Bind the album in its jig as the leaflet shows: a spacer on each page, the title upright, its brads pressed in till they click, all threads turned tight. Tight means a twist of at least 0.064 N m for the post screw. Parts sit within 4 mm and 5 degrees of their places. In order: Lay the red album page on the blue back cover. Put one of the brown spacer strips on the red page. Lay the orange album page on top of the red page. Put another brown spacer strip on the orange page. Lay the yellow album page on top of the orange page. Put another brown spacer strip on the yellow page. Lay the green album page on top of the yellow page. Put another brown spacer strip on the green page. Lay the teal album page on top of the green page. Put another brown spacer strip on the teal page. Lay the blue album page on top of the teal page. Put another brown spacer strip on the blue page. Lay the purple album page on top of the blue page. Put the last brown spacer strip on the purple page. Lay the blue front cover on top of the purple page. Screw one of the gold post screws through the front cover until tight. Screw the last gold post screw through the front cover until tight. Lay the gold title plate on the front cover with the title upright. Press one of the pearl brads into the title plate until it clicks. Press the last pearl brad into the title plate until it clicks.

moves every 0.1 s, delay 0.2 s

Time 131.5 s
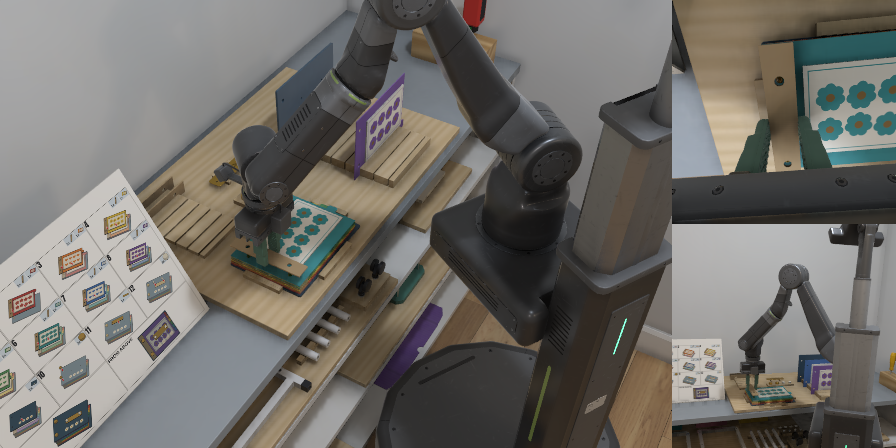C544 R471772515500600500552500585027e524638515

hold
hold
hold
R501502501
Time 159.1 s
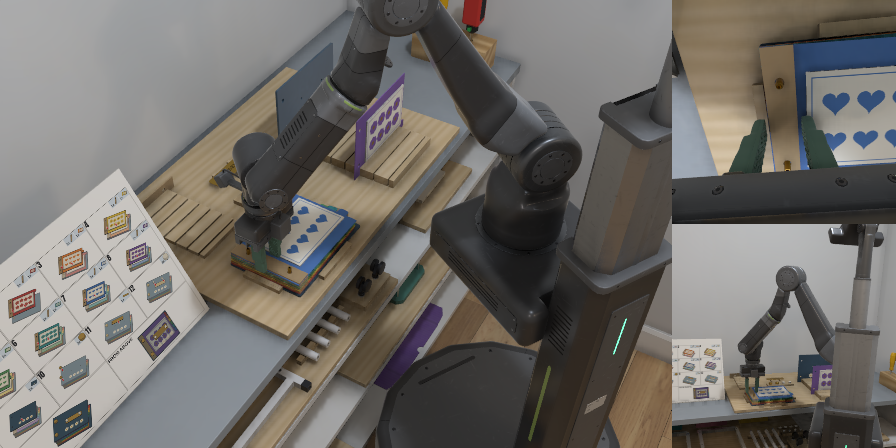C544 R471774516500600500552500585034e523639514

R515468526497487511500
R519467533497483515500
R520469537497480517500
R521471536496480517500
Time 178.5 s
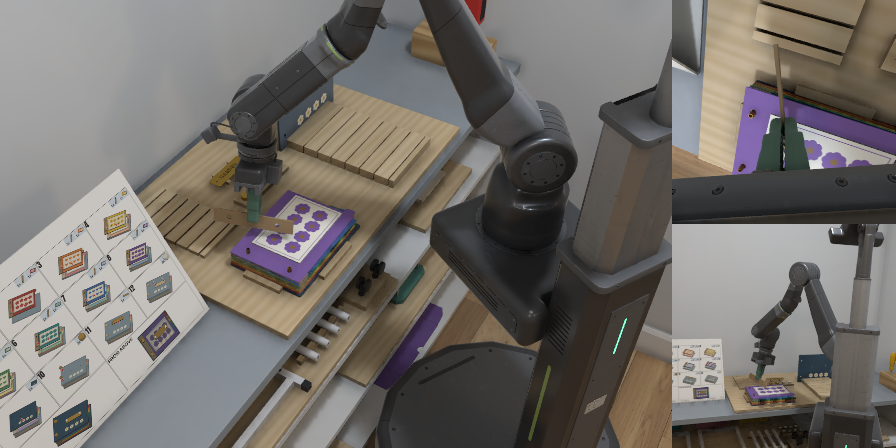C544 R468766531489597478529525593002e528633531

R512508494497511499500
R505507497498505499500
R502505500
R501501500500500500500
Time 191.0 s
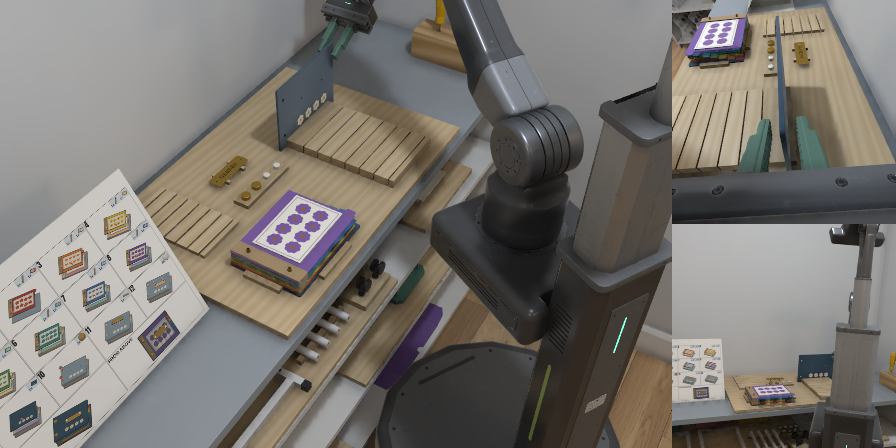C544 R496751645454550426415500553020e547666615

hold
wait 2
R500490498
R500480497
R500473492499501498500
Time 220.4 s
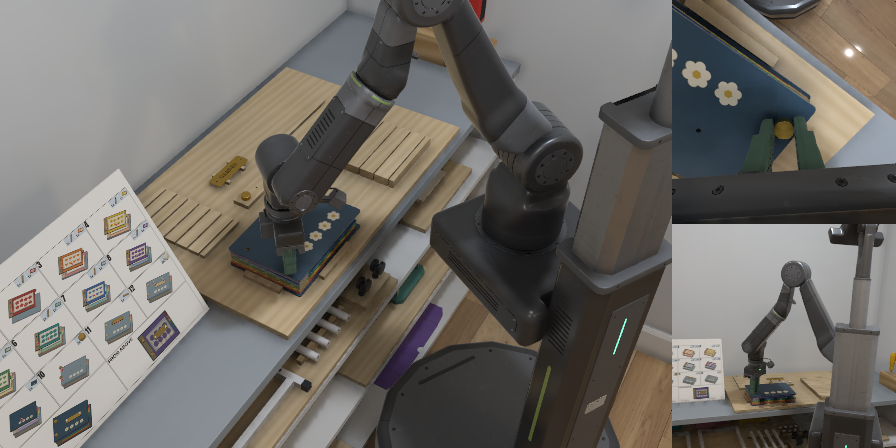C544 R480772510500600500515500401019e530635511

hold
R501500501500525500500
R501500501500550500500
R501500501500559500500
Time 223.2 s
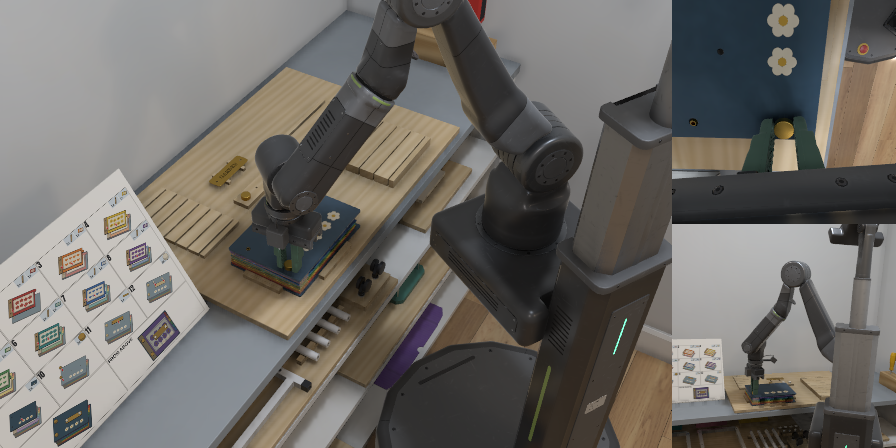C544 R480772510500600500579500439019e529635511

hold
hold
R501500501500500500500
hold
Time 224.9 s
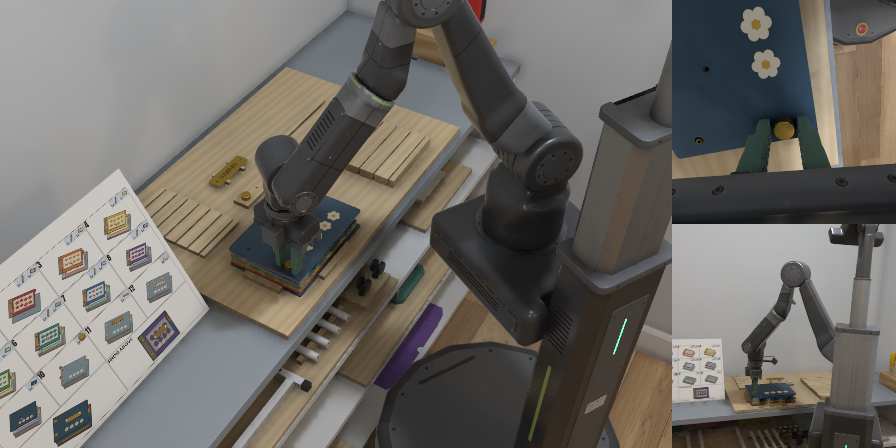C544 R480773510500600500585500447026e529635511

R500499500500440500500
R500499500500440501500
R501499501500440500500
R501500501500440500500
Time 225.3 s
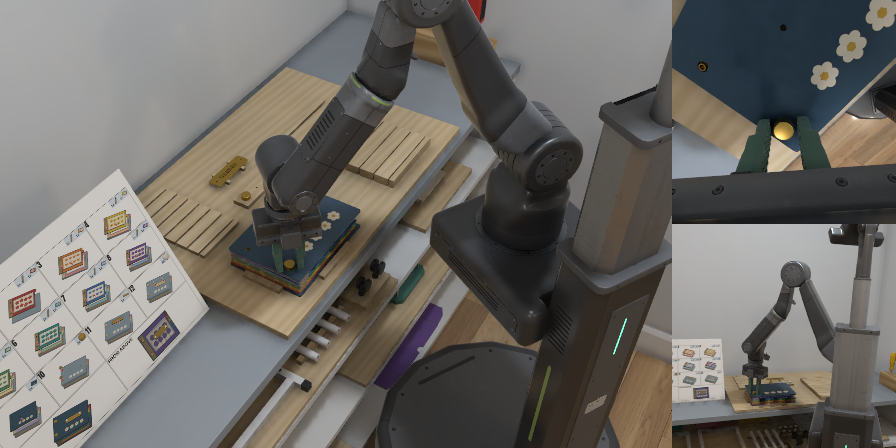C544 R480773510500600500590500543026e529635511

R501500501500440500500
R501500501500441500500
R501499500500441500500
R500499500500440500500
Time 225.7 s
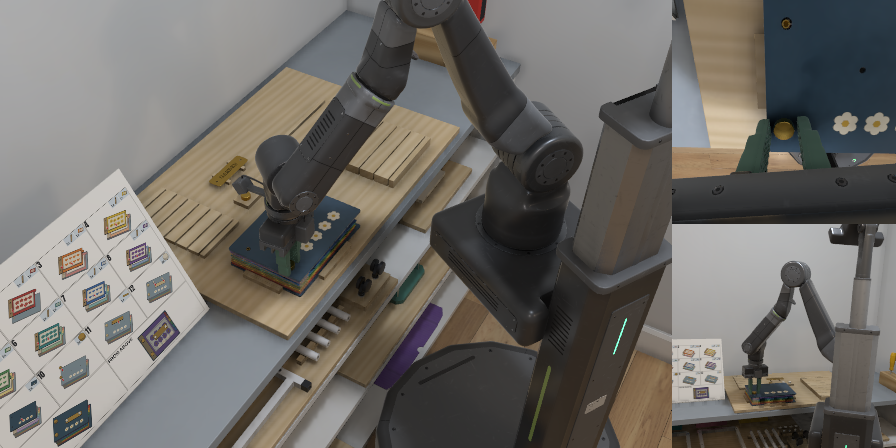C544 R481773510500600500522500598026e529635511

R500499501500440500500
R501500501500441500500
R501499500500441500500
R501499500500440500500
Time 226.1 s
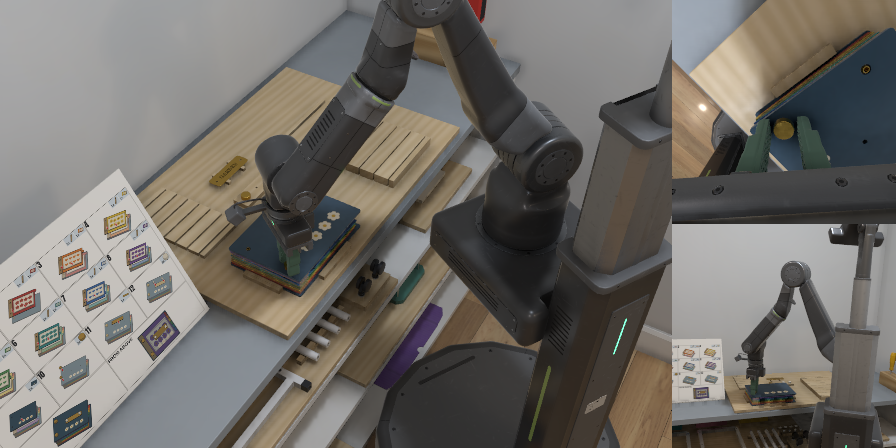C544 R480773510500600500438500578026e529635511

R500499501500440500500
R500500501500440500500
R501500501500440500500
R501499500499440501500
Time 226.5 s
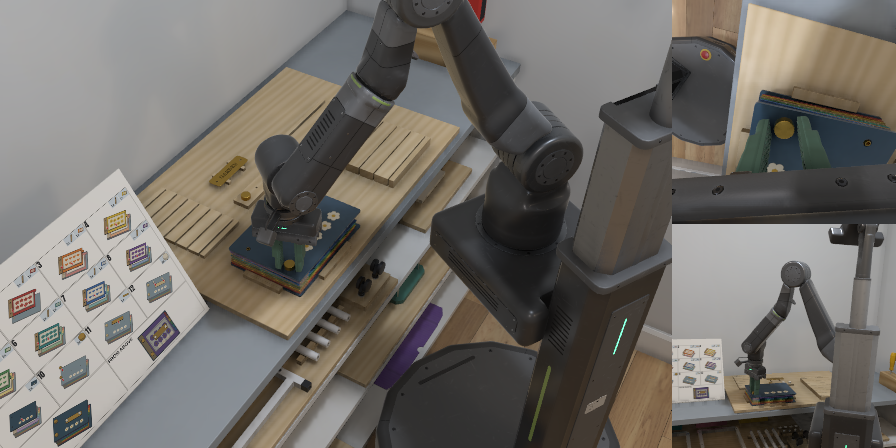C544 R480772510500600500400500501026e529635511

R501499500499440501500
R501499501500441500500
R501500501501441500500
R500500501500440500500
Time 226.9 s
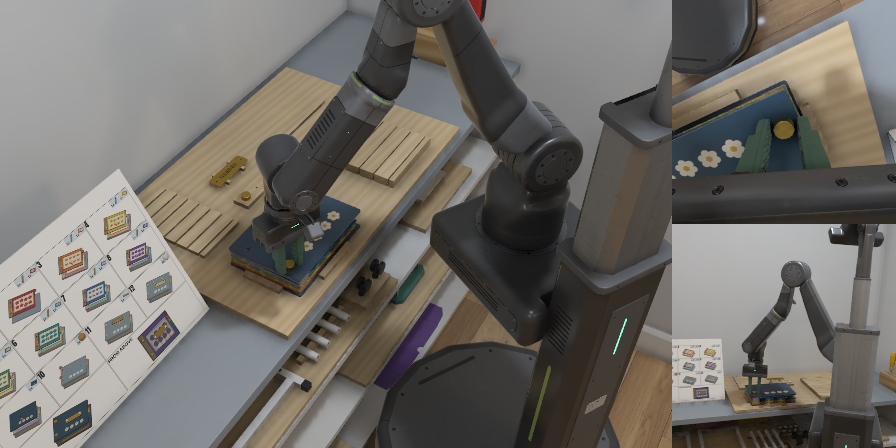C544 R481772510500600500437499422026e530635511

R501499500499447500495
R501499500500470500500
hold
R500500501500499500500
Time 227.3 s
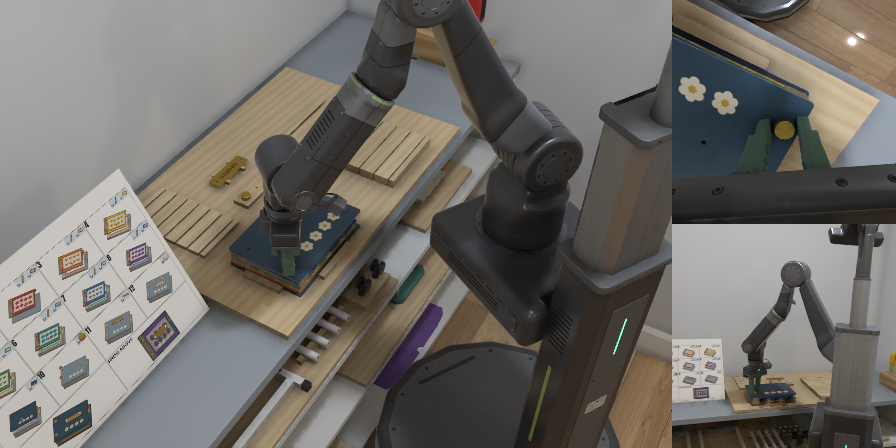C544 R481772510500600500512500401026e530635511

R500500501499500500495
hold
hold
R501500501500500500495
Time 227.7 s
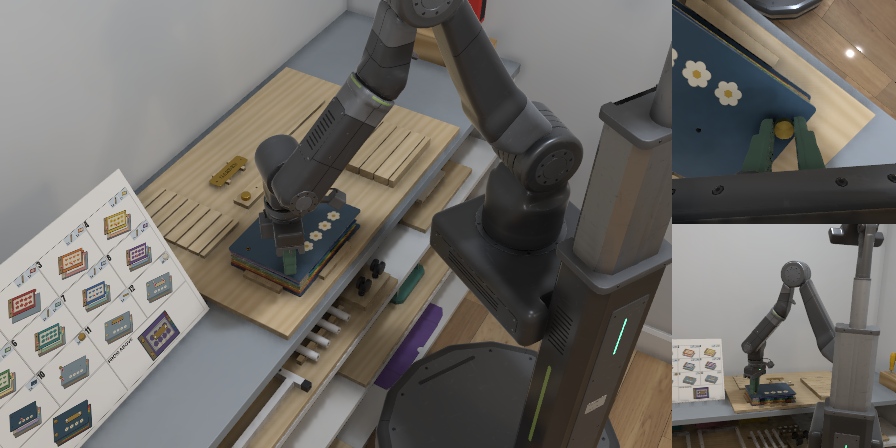C544 R480772510500600499515499401019e529635511

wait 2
R501500501500525500500
R501500501500550500500
R501500501500559500500
R501500501500559500500
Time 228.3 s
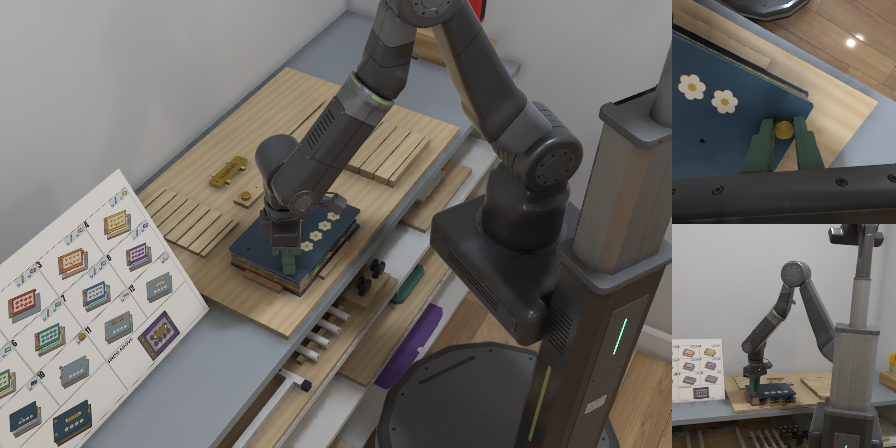C544 R480772510500600499479499402019e529635512

R501500501500560500500
R501500501500560500500
R501500501500560500500
R501500501500560499500
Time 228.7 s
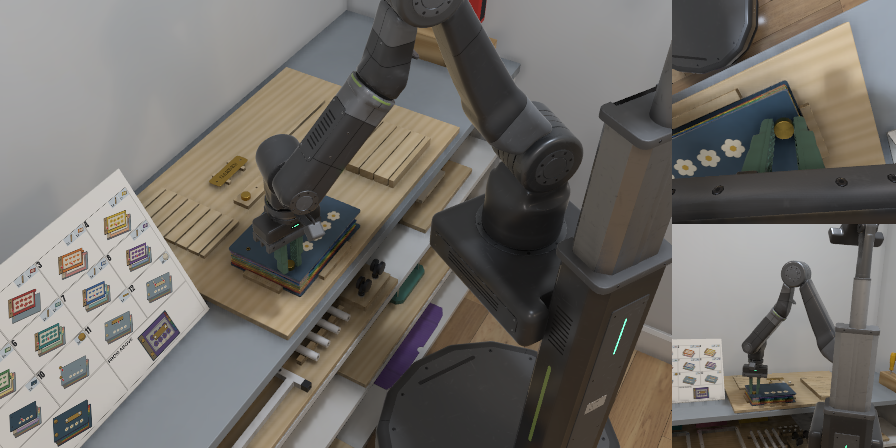C544 R480772510499600499410499455019e530635511

R501500501500560499500
R501500501500559500500
R501500501500559500500
R501500501500560499500
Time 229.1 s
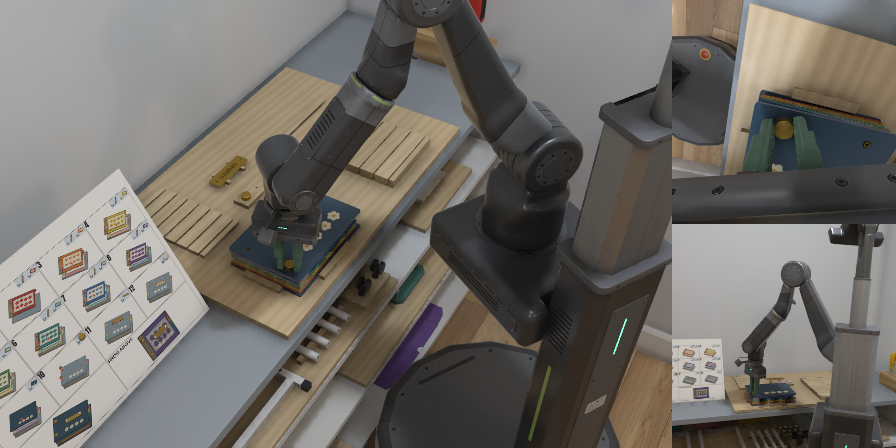C544 R480772510499600500409500542019e530635511

R501500501500560499500
R501500501500560500500
R501500501500560500500
R501500501500560500500
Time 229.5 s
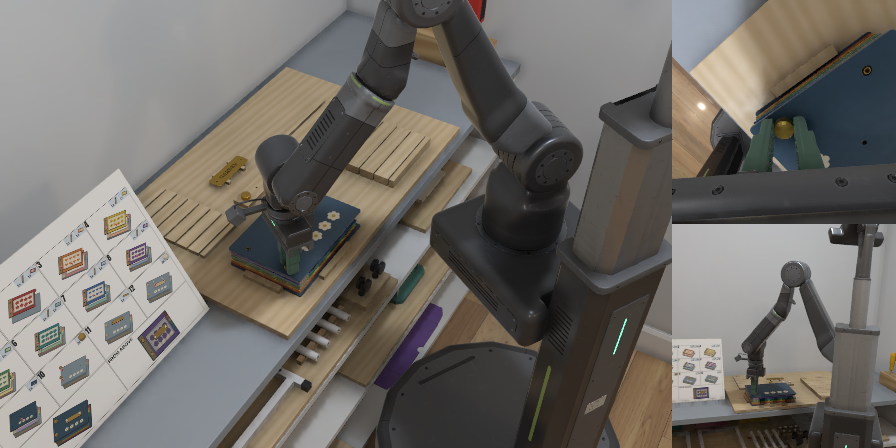C544 R480772510500600500476500597019e529635511

R501500501500560500500
R501500501500559500500
R501500501500559500500
R501500501500560500500
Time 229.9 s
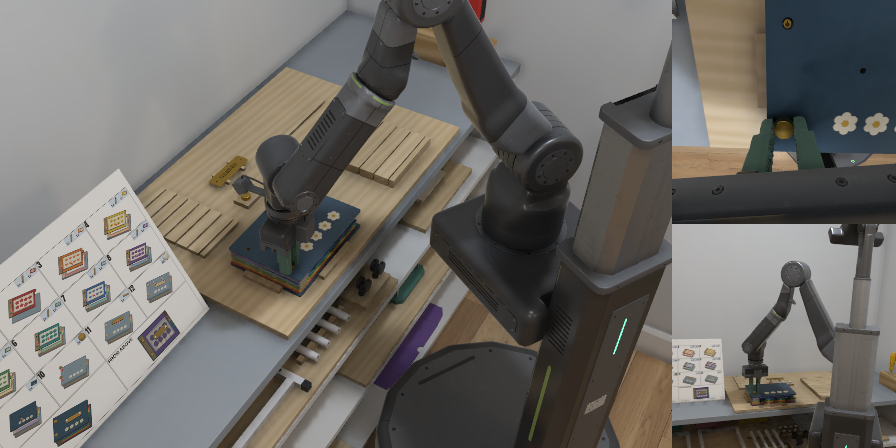C544 R480773510500600500561500579019e529635511

R501500501500560500500
R501500501500560500500
R501500501500560500500
R501500501500560500500
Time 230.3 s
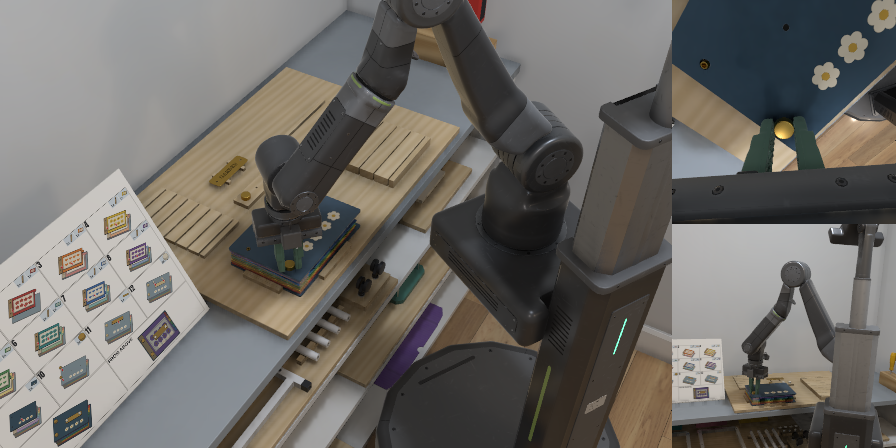C544 R480773510500600500599500513019e529635511

R501500501500560500500
R501500501500555500500
R501500501500535500500
hold
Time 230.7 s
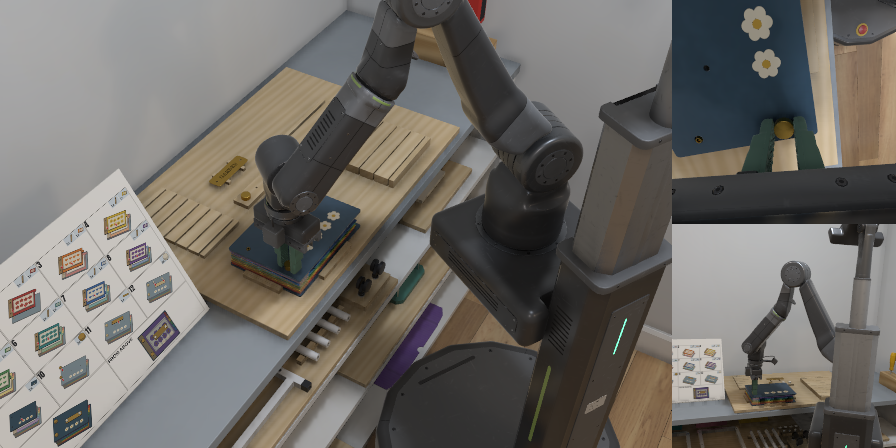C544 R481773510500600500566500425019e529635511

R501500501500502500500
hold
R501500501500500500510
R501500501500500500507
hold
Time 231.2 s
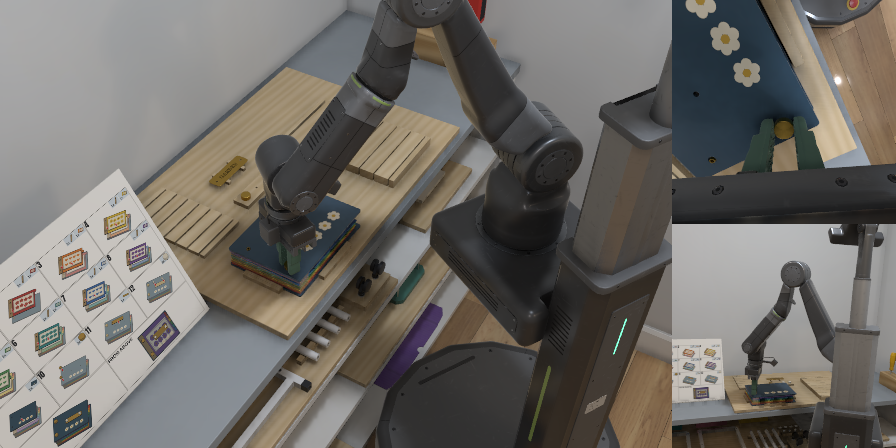C544 R481773510500600500557500418019e529635511

hold
R500500500500496500500
R500500500500477500500
R500499500500456500500
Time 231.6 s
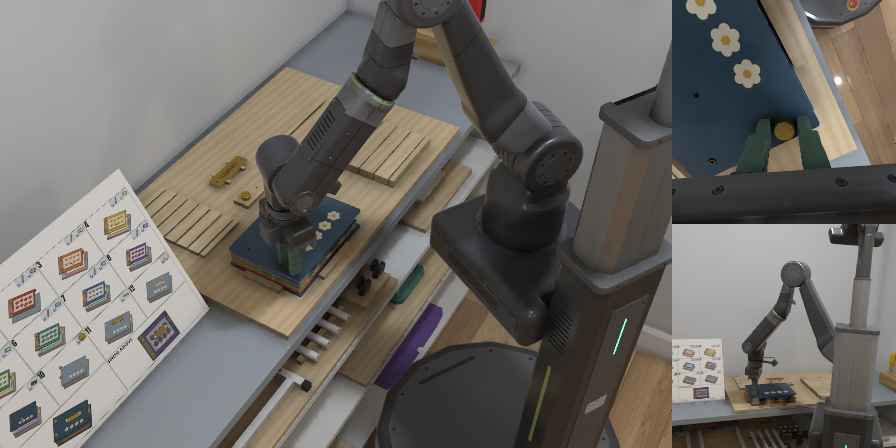C544 R481773510500600500558500419026e529635511

R501499501499447500500
R501499501499445500500
R500499501500445500500
R500499500500445501500
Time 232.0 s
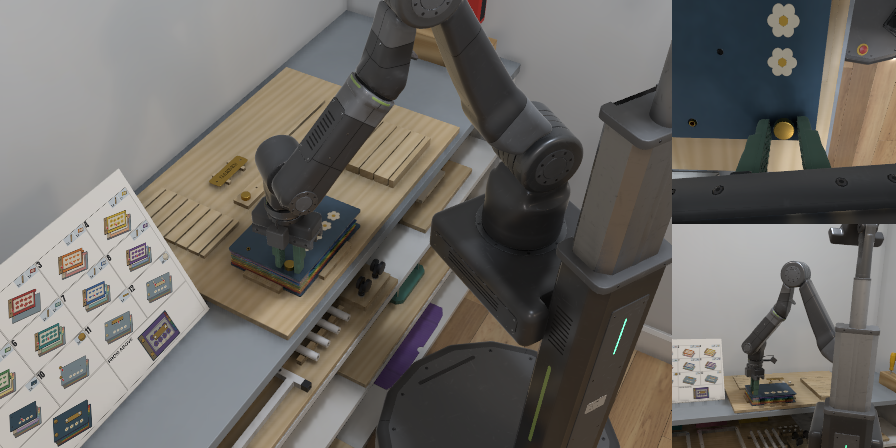C544 R481773510500600499598500478026e529635511

R501500500500445501500
R501500501500445500500
R501500501500445500500
R501499500500445500500
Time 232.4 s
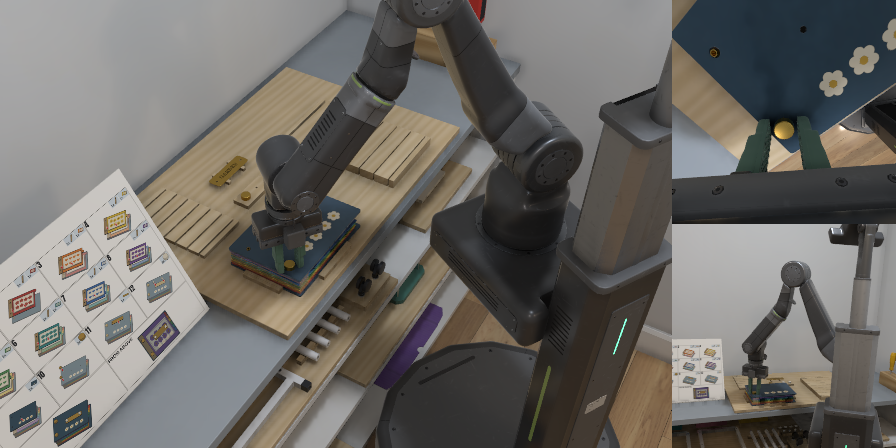C544 R481773510500600500582500557026e529635511

R501499500500445500500
R500499501500445500500
R500500501500446500500
R501500501500446500500
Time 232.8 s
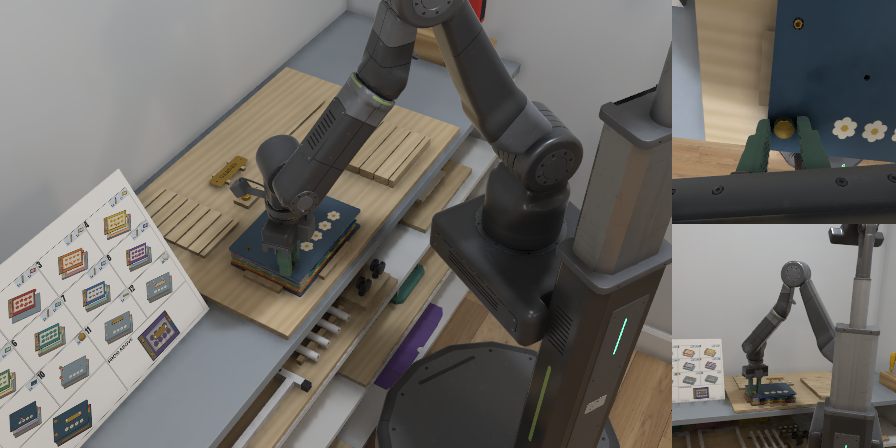C544 R480773510500600500514500599026e529635511

R501499500500445500500
R501499500500448500495
R500499501500468500500
R500500501500489500500
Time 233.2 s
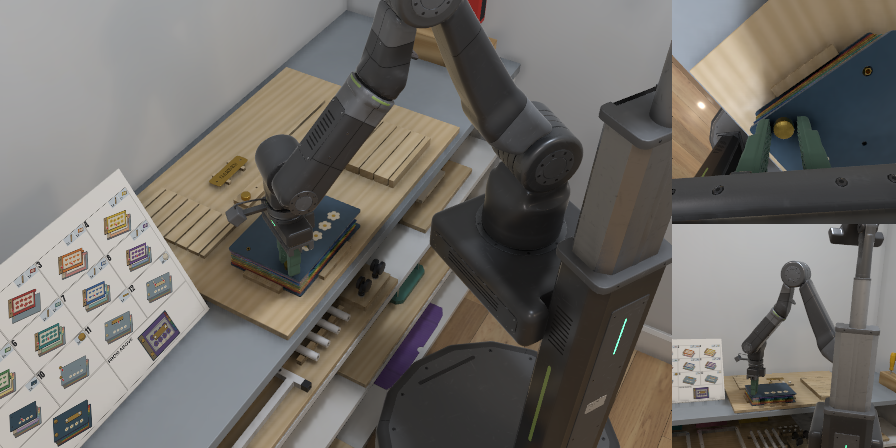C544 R481773510500600500438500579026e529635511

hold
R501500500500500501495
hold
R501499501500500500500
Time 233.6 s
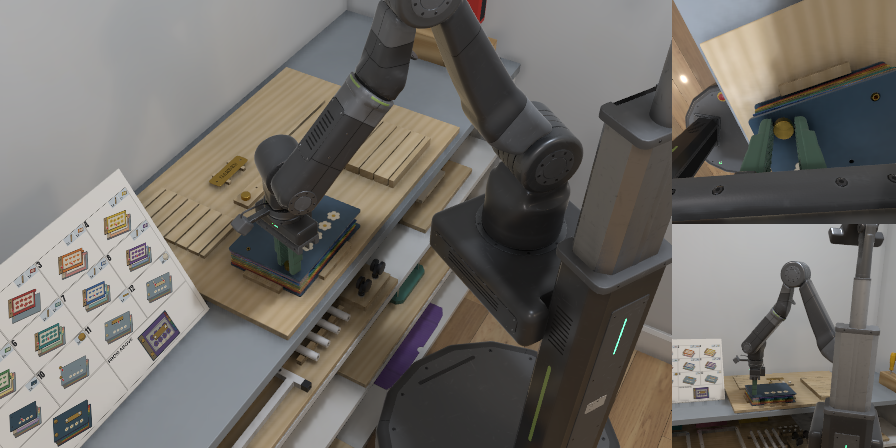C544 R481773510500600500431500572019e529635511

R501499501500500500495
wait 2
R501500501500523500500
R501501501500546500500
R501501501500554499504
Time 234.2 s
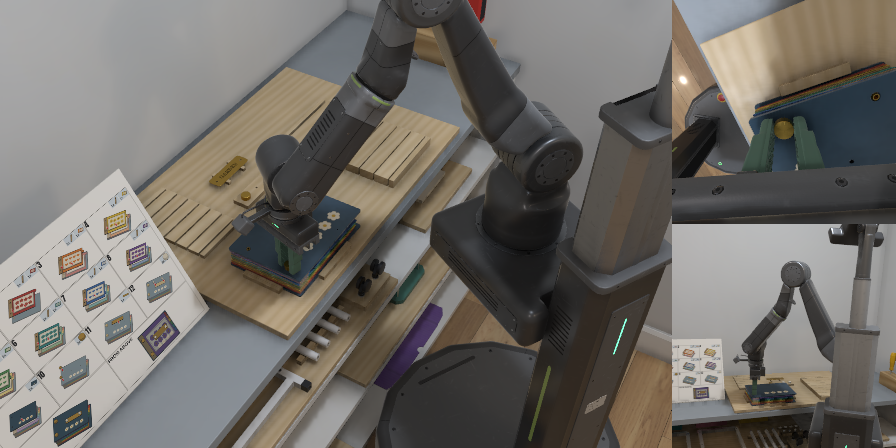C544 R480773510500600499434500575019e529635511

R501501501500554499500
R501501501500555500500
R501501501500555500500
R501501501500555500500
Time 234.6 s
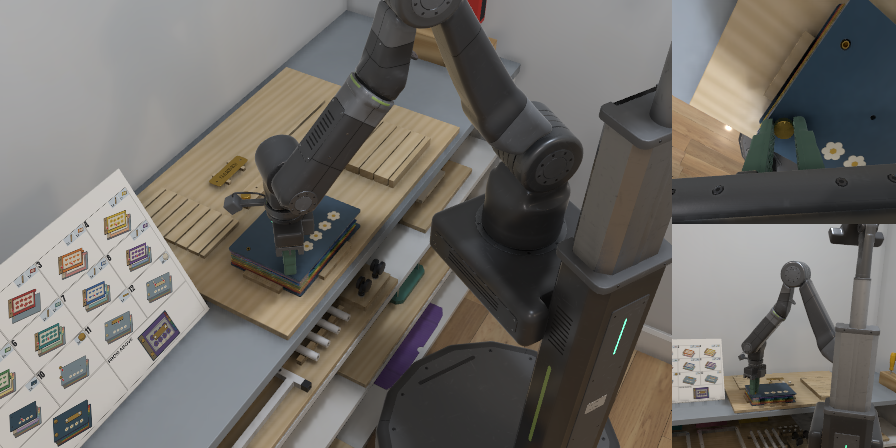C544 R480773510500600500508500600019e529635511

R501501501500555500500
R501501501500555500500
R501502501500555500500
R501501501500556500500
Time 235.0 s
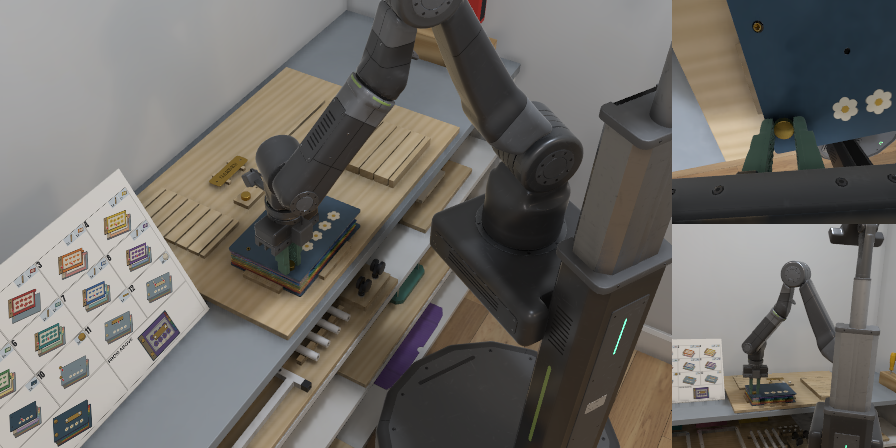C544 R481773510500600500572500570019e529635511

R501501501500556500504
R501501500500556500500
R501501500500555500500
R500501501500555500500
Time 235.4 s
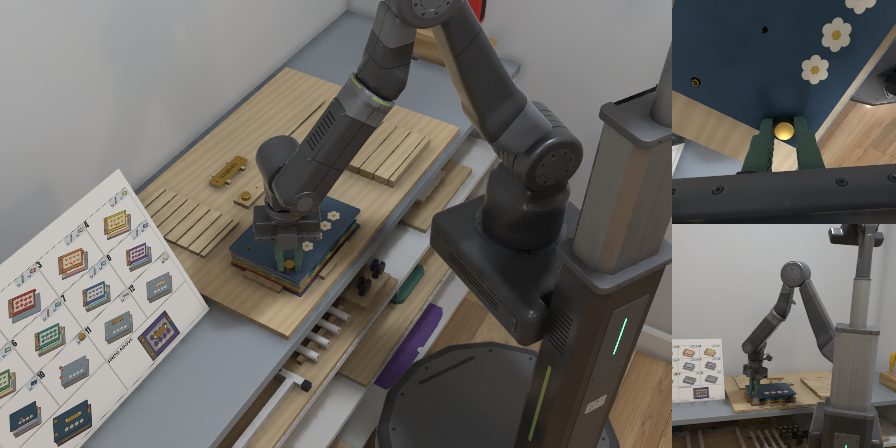C544 R481773510500600500599500484019e529635511

R501500501500552500500
R500500500500533500500
R500500500500512500500
hold
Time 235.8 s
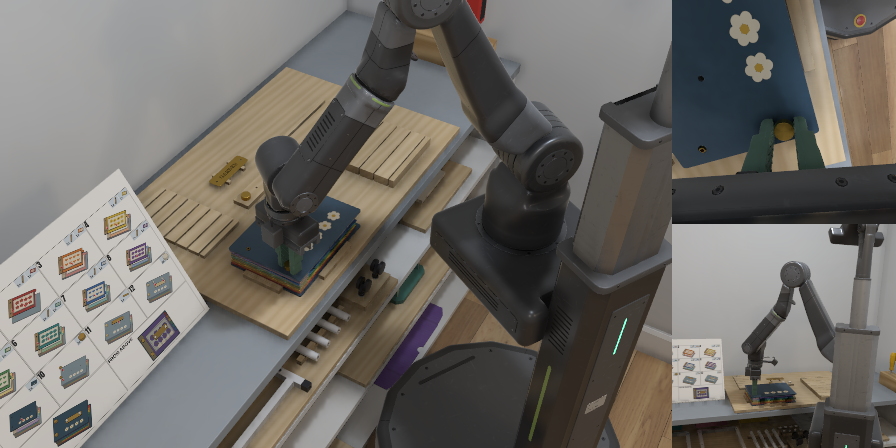C544 R481773510500600500560500420019e529636511

hold
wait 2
R500500501499501500511
hold
R500500501500500501500
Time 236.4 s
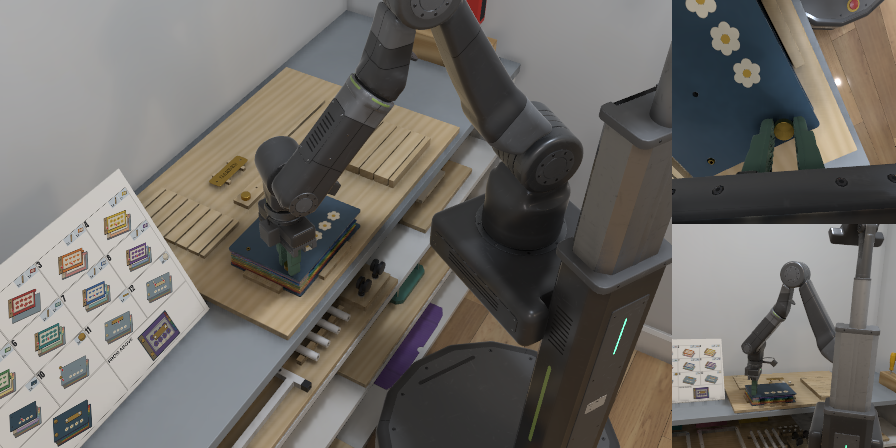C544 R481773510500600500557500418019e529636511

hold
hold
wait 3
R501493500500497500500
R501486501500493500500
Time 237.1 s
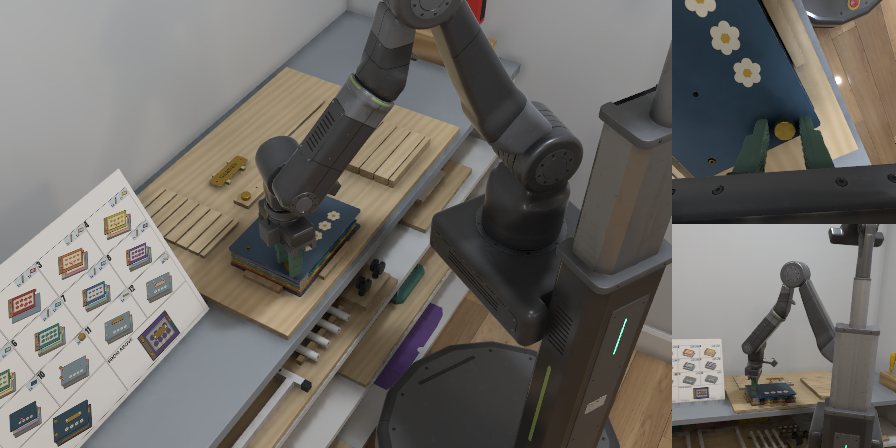C544 R480773510500600500557500418030e529636511

R499482505500486500500
R497483510500478500500
R493488517500466500500
R490494524500456500500
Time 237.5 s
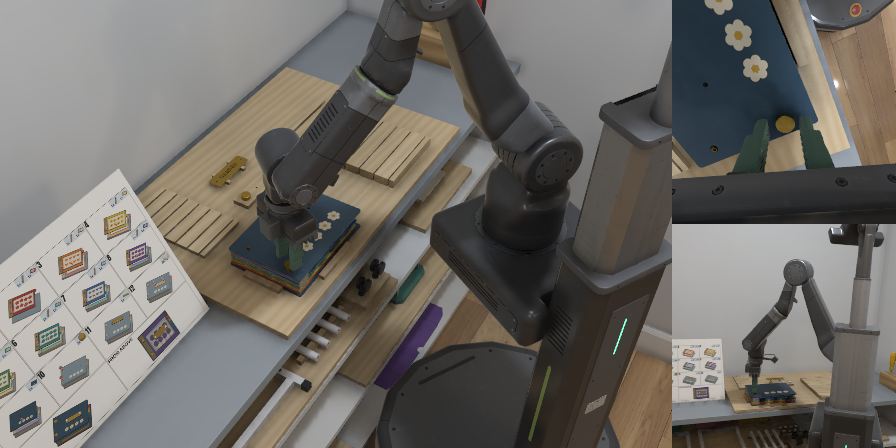C544 R480767511500600500569500428030e533632514

R488498528500450500500
R489500530500447500500
R488500531500446500500
R488500531500445500500
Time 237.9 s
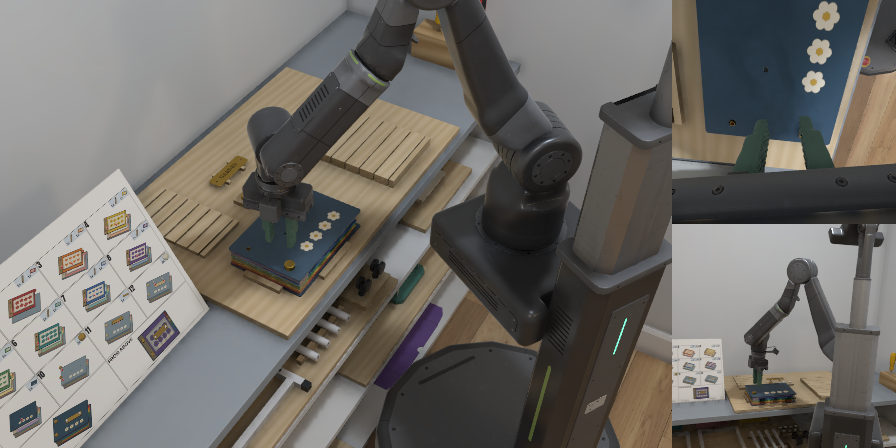C544 R475765521500600500599500486030e531633520

R488500530501445500500
R488499530501446500500
R488500530500446500500
R488502530500446500500
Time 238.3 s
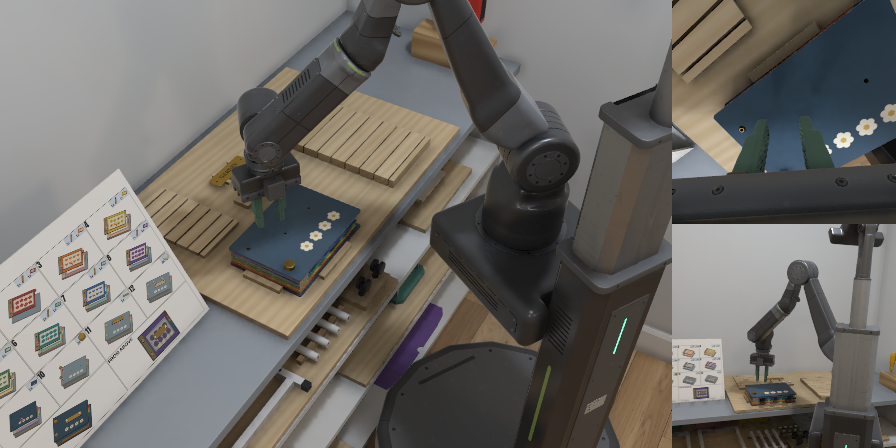C544 R470765534500600500578500563030e526635526

R488505529500446500500
R489507529500446500500
R489509529500446501500
R488510529500446501500
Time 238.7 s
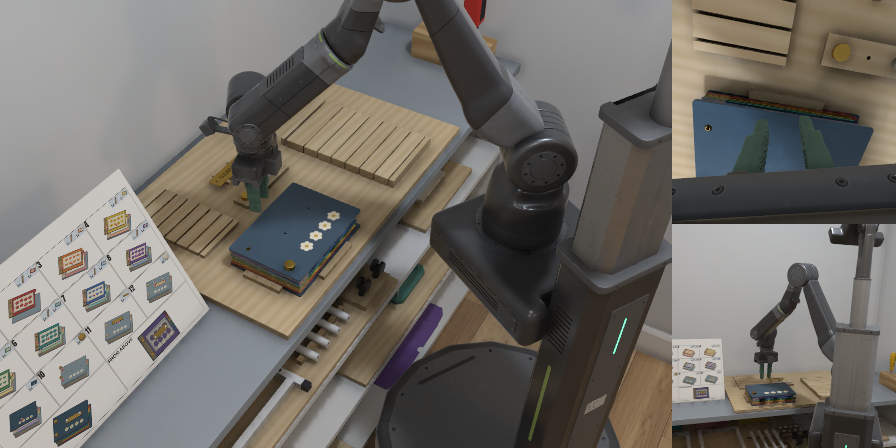C544 R464767547501600500509500600030e521638533

R489511529500448500500
R489512528501451500500
R491512522501462501500
R495511516500476501500
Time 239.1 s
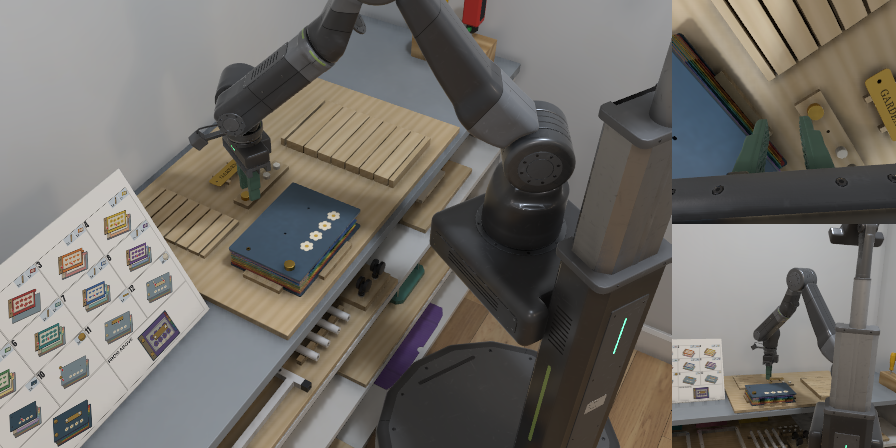C544 R459772560501600499436501576030e515644540

R498506508500488500500
hold
hold
hold
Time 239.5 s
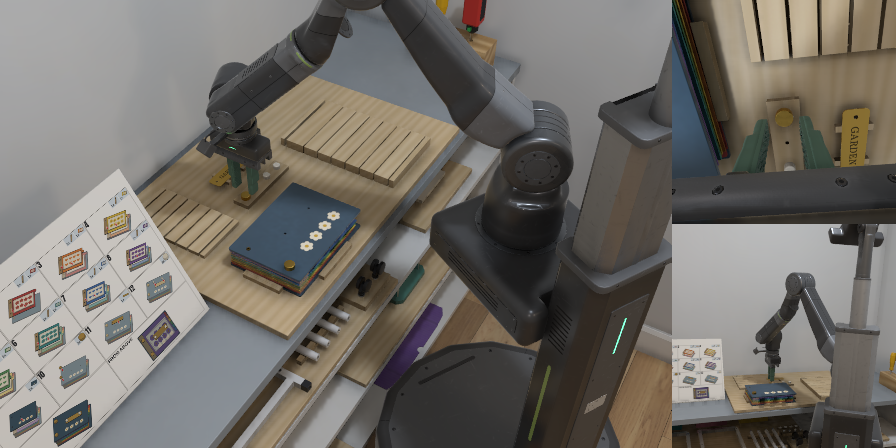C544 R456776566500600500415501553030e512647543

R501499500
hold
hold
R501499499
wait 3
